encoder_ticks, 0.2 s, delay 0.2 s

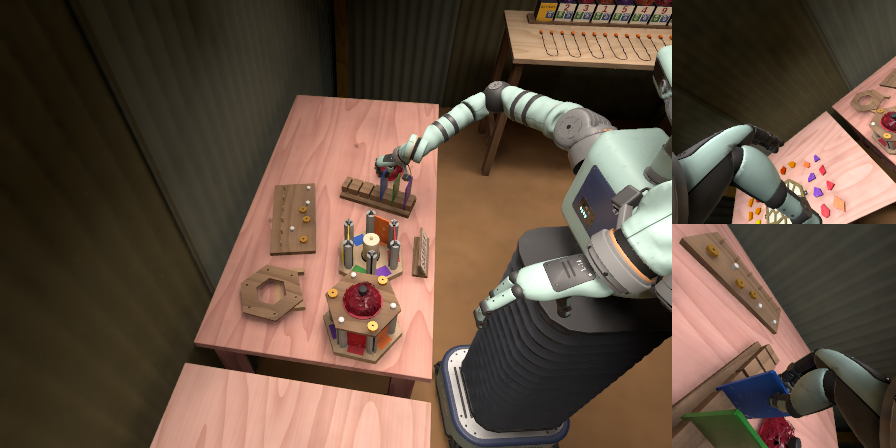R joints 32 75 -52 95 52 -73 87, 463 -496 991, -8 -25 -97, 90 -44 4, 0, tips 13 33 104, 20 46 106, 6 46 105. L joints 119 86 -68 86 141 -122 72, 421 342 1529, 0 0 -100, -100 0 0, 81, tips 13 10 103, 18 -89 104, 3 -90 105. Torso joints 410. Base. Camera 639 583 1987, 0 -66 -76, -100 4 -3
2407,2898,1459,3132,2636,1215,3041,0,13,33,104,20,46,106,6,46,105,3404,3025,1277,3027,3651,655,2864,81,13,10,103,18,-89,104,3,-90,105,410,0,0,2048

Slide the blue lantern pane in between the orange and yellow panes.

2477,2963,1505,3208,2797,1043,3095,0,14,47,99,19,39,103,5,41,103,3403,3025,1277,3026,3651,655,2863,81,13,10,103,18,-89,104,3,-90,105,410,0,0,2048
